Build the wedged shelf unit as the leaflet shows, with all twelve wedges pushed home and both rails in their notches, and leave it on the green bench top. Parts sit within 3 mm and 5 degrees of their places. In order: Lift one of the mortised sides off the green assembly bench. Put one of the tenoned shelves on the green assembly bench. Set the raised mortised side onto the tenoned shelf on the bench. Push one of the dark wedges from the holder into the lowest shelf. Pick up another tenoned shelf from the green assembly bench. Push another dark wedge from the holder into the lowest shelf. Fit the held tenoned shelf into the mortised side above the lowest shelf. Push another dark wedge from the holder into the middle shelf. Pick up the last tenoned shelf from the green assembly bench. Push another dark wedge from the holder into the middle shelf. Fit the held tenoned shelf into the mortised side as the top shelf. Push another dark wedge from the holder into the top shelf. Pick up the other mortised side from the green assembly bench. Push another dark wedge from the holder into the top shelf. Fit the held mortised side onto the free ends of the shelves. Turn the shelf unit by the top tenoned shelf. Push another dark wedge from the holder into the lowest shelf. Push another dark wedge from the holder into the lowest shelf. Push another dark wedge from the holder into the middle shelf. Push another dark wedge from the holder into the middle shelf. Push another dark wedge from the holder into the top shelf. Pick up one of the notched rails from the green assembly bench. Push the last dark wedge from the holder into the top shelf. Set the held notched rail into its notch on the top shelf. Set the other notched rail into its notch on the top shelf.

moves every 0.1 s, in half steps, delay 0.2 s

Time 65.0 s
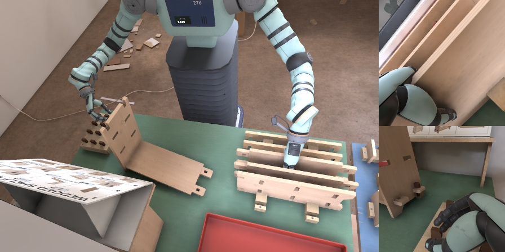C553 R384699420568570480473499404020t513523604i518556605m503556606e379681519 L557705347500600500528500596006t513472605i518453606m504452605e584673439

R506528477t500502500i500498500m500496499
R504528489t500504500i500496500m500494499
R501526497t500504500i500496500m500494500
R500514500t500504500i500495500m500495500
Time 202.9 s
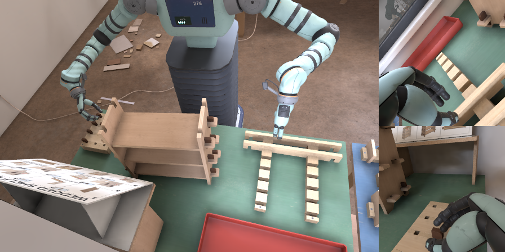C553 R373699423574564479473500404020t513523604i518555605m503556605e370670524 L554692377500600500527499596020t513477605i518444605m504445605e609658454

hold
R503498501
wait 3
R504504482
R505512466
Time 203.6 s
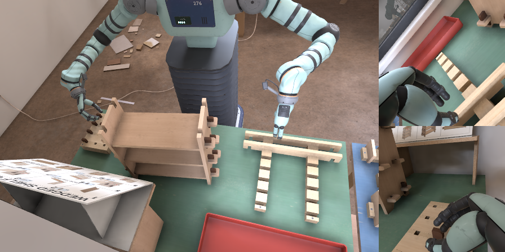C553 R373699423574564479473500404020t513523604i518555605m503556605e370670524 L554692377500600500527499596020t513477605i518444605m504445605e609658454

R504520469
R503528479t500501500i500498500m500498500
R502528490t500503500i500495500m500495500
R502524499
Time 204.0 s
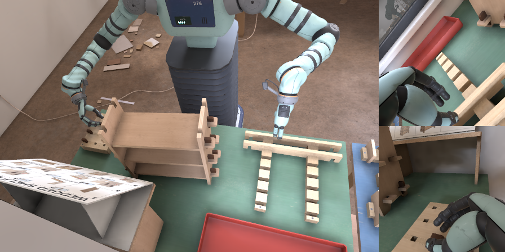C553 R374704416574564479473500404019t513523604i518555605m503555605e372673517 L554693376500600500527499596020t513477605i518444605m504445605e609658454

R500514504t500503500i500495500m500495500
R499504503t500503500i500496500m500495500
hold
Rt500503500i500498500
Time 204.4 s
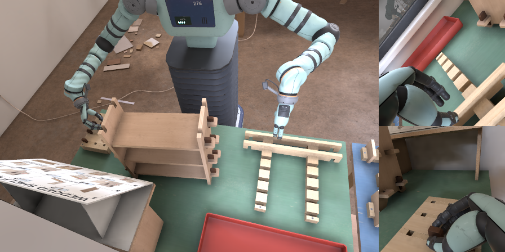C553 R374708416574564479473500404010t513527604i518549605m503549605e373675516 L554692377500600500527500596020t513477605i518444605m504445605e609657454

Rt500503500
Rt500504499i499496499m500498499
R501492502t501514495i499489496m501494498
R501474502t503523489i499484492m501491495
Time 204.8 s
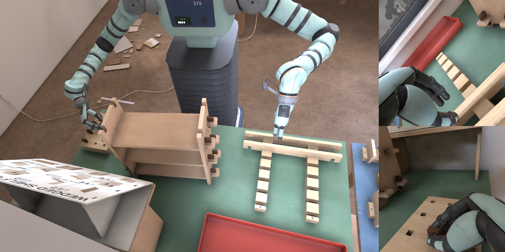C553 R374708416574564479473500404007t513528604i518548606m503548605e373675516 L554692376500600500527499596020t513477605i518444605m504445605e609658454

R503456501t503522490e492488502
R505444488496498502500i498486493m500491496
R514438470492496502500t503522490i496487494
R534438443487494502500
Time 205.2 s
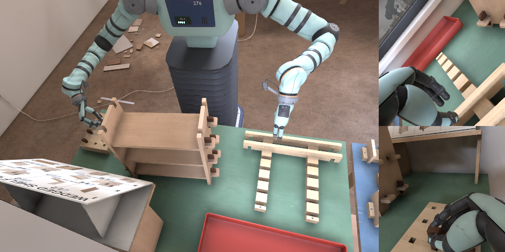C553 R374700415573564479473499404003t513530604i521544604m504547605e371673516 L554692377500600500527500596020t513477605i518444605m504445605e609657454

R552440417484492504500t503520492i495489495
R571450410484492504500t503518493m500492496
R586464414482494505500t503516494i496490496m500493497
R599486425482494505500t503514495i498491496m501494497
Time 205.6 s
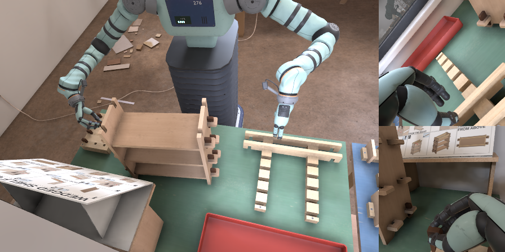C553 R385688398573564477479489403004t513530604i518546605m503546605e372672503 L554692376500600500527499596020t513477605i518444605m504445605e609657454

R607508441482492505500t502513496m501495498
R598528459484494504500t501512496i500491496m500496498
R579540475487496502500i500492497
R555534490491496500500
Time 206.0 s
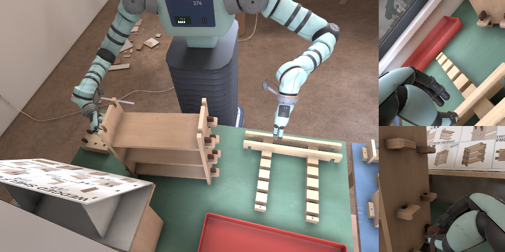C553 R407690385573563472484476404004t513529604i517546605m504545605e381679492 L554692376500600500527499596020t513477605i518444605m504445605e609657455

R532522497t501513495i500491497
R516512501t501514495i500490496m501496498
R507504501
hold
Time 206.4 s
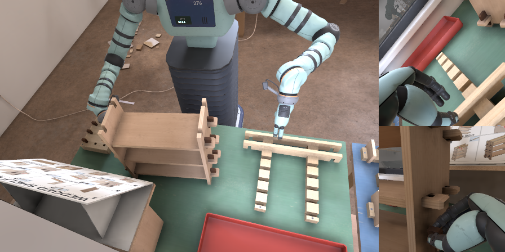C553 R415696383573562471486472405004t513529604i518546605m503546605e387683490 L554692376500600500527499596020t513477605i518444605m504445605e609657455

hold
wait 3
R497498504
hold
hold
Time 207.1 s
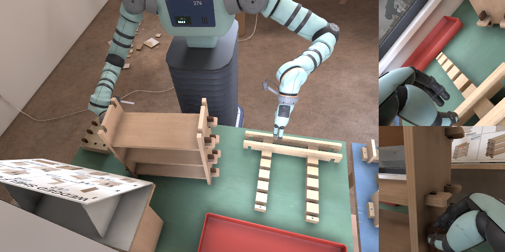C553 R415696383573562471486473405004t513529604i518546605m504546605e387683490 L554692376500600500527499596020t513477605i518444605m504445605e609657455

hold
R503502501495502498500
R504508500490504498500
R503510501493504499500
R502506504499502498500
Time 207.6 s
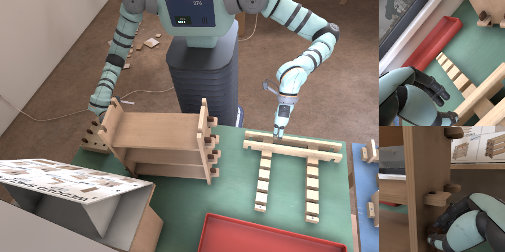C553 R416697383573561469485470406004t513529604i518546605m504546605e389685491 L554692376500600500527499596020t513477605i518444605m504445605e609657455

R500500504510500497500
R499496503521500498500
R500496500529500496500
R500498500530500494500
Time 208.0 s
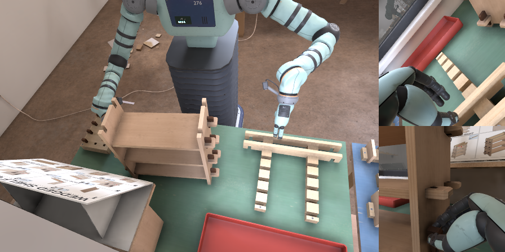C553 R416698383574561470483474405004t513529604i518546605m504546605e387683490 L554692377500600500527500596020t513477605i518444605m504445605e609657455

R499498498523500497500
R497498495515500499500t502515495m500493497
R496500493508500498500
R498502492
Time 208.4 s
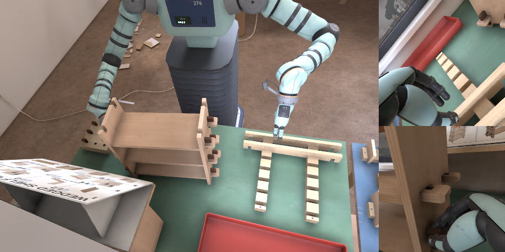C553 R416699382575563482483493402004t512529604i517545605m504547605e384678486 L554693376500600500527499596020t513477605i518444605m504445605e609657455

hold
Rt503514495i500492497m500495497
Ri500493497
Rt502513496m500495498
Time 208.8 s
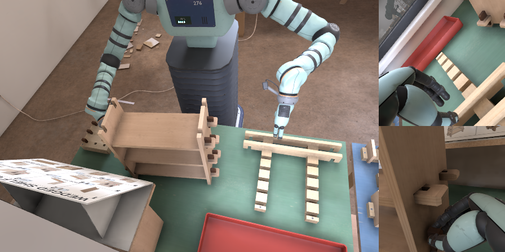C553 R416699381576563484483496402004t512529604i518545605m503546605e384678484 L554692376500600500527499596020t513477605i518444605m504445605e609657455

R498498501t502513495
R500510500t502514495i499492497m501495498
R500520500
R500524500
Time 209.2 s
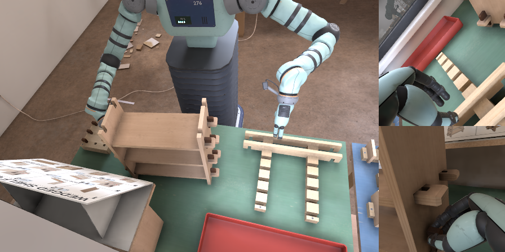C553 R416700381576563484483495402004t513529604i518546605m503546605e385678484 L554692377500600500527500596020t513477605i518444605m504445605e609657455

R500524500501500502500
R500524500
R500520500t501510497i499494498m500496498
R501518502t500504499i500498499m500499500
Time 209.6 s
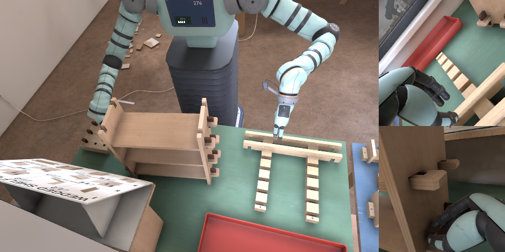C553 R416705380576563484483495402004t513529604i518546605m504546605e387680483 L554692377500600500527500596020t513477605i518444605m504445605e609657455

Rt499500500i500501500m499501501
R501514502t500499500i500502500m499502501
R499510503t500499499i500503500m499504501
R499508503t500499500i500504501m499505502
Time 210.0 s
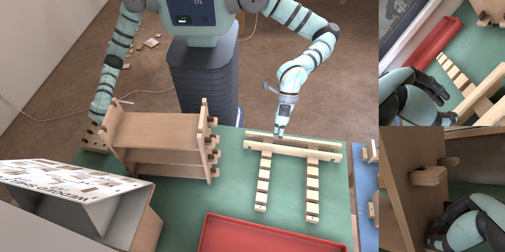C553 R416705380576563483483495402006t513527605i518545605m504545604e387680483 L554692377500600500527500596020t513477605i518444605m504445605e609658454

R499504503t500496500i501510501m499511502
R497500504t500495500i500512501m499513503
R495496503t500497500i500513501m499514503
Rt499500500i500506501m499512503
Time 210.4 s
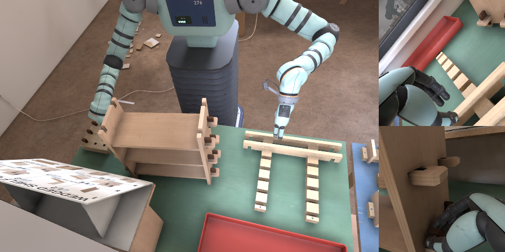C553 R416705380576564484483495402012t513524604i518550604m504548603e387680483 L554693377500600500527500596020t513477605i518444605m504445605e609658454

Rt500501500i500499500m499509502
Rm500499500
Rm500495499
hold
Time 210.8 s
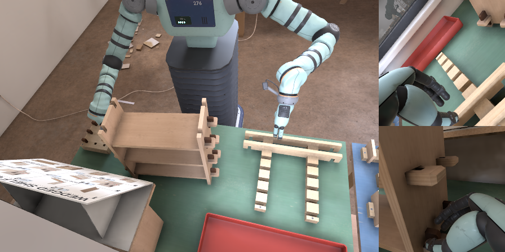C553 R415706380575564484483496402024t513522604i518557605m503561606e386680483 L554693376500600501527499596020t513477605i518444605m504445605e609657455

hold
R483480506
R463462515
R446456539501502497500e467488532
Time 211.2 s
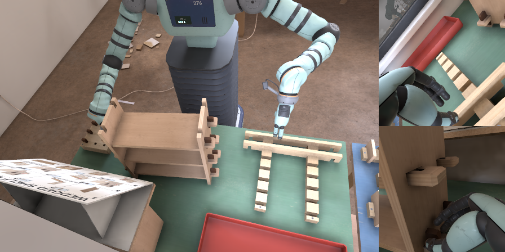C553 R415705380575564484483496402021t513523604i518556605m503556605e385679484 L554692377500600500527500596020t513477605i518444605m504445605e609657455

R432458566503502496500
R425464587503502496500
R422472603501504497500
R422480611502504499500
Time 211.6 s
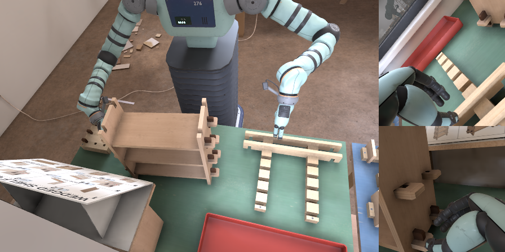C553 R402696390576563484481497402021t513523604i518556605m503556605e376675496 L554692376500600500527500596020t513477605i518444605m504445605e609657455

R422488611504504498500
R423498609504506498500
R422510607503506501500e500488588
R425520599503504501500
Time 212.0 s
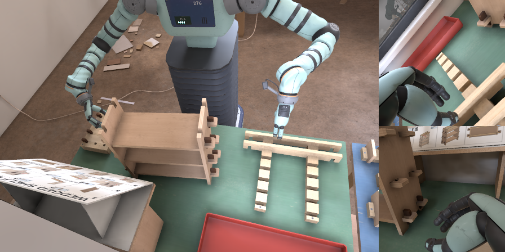C553 R384693413575563481477499403021t513523604i518556605m503556605e370670519 L554692377500600500527500596020t513477605i518444605m504445605e609657454

R431526589503504501500
R449522567
R470514542
R486508521500500500500
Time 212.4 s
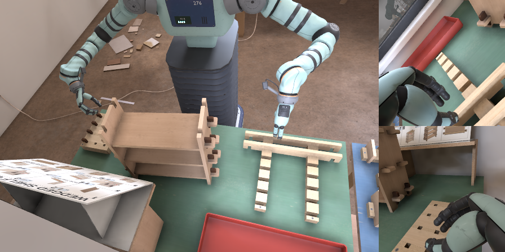C553 R368697433574564479473500404021t513523604i518556605m503556605e371669532 L554692377500600500527500596020t513477605i518444605m504445605e609657454

R494502510
R498500505
hold
hold
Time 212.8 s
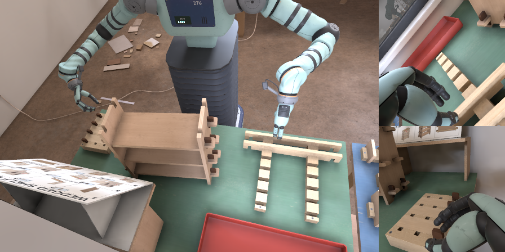C553 R365699437574564479473500404021t513523604i518556605m503556605e372669534 L554692376500600500527499596020t513477605i518444605m504445605e609657454

hold
hold
hold
R503496501
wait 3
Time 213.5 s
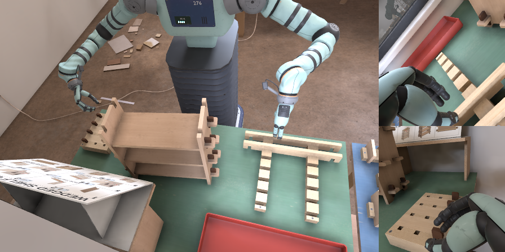C553 R365699437574564479473500404021t513523604i518556605m503556605e372669534 L554692377500600500527499596020t513477605i518444605m504445605e609657454

R504504482
R504512464
R503522467
R504528478t500502500i500498500m501498500
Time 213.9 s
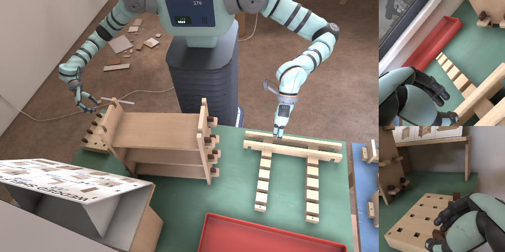C553 R366701433574564479473500404021t513523604i518556605m503556605e372670530 L554692377500600500527500596020t513477605i518444605m504445605e609657454

R502528490t500504500i500496500m501495500
R499524498t500504500i500496500
R501514502t500504500i500495500m500495500
Rt500504500i500495500m500495500
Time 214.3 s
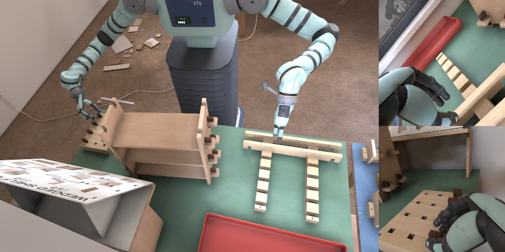C553 R366707430574564479473500404014t513526604i518553605m504552605e373674526 L554692377500600500527499596020t513477605i518444605m504445605e609657454

R501498502t500504500i500496500
Rt500502500i500498500m500499500
Rt501512496i499492497m500497498
Rt502522490i499486493m500493496
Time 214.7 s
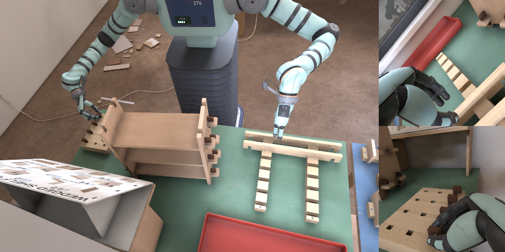C553 R366708430574564479473500404007t513529605i518549605m504548605e374674526 L554692377500600500527499596020t513477605i518444605m504445605e609657454

R501494502t502523489i499486493
R501476502t502522490i499485494m500492497
R501456502t503524489i498484493m500491496
R502444499
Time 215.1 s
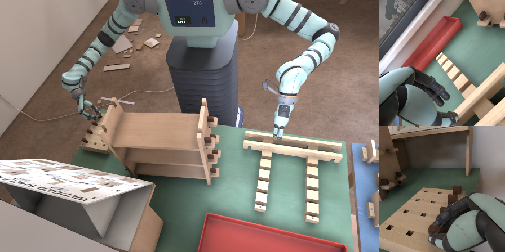C553 R366706430574564479473500404003t513532604i519547605m503548605e373673526 L554692377500600500527499596020t513477605i518444605m504445605e609657454

R503434492497498499500t503522490i496486494
R511426465493496499500t503519492i496489495m501492497
R522422437490494498500t503517493i497490495m501493497
R530424418490494498500t503515495i499490496m501495498
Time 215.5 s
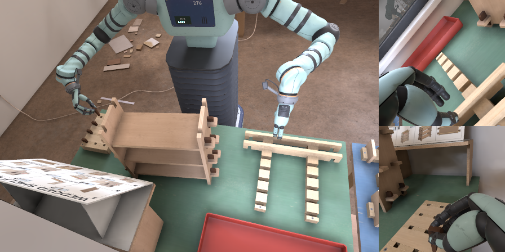C553 R367693426574563478474498403003t512531604i518547605m503547605e369668525 L554692377500600500527500596020t513477605i518444605m504445605e609657454

R539432408488496499500t502513495i499491496
R543438404488498499500i499492497
R548442404488498499500t502512496m500496498
R551446402488498499500
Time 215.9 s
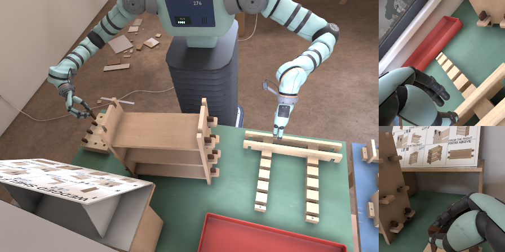C553 R375678406576561477478491403004t513531604i518547605m503547605e366665509 L554692376500600500527499596020t513477605i518444605m504445605e609657454

R556450402488500499500t502514494i499490496m500495497
R560454402489500501500t502515494
R565462407489498501500t502516494i500489496m501494498
R573474409488496499500t502518493i500487495m501494498
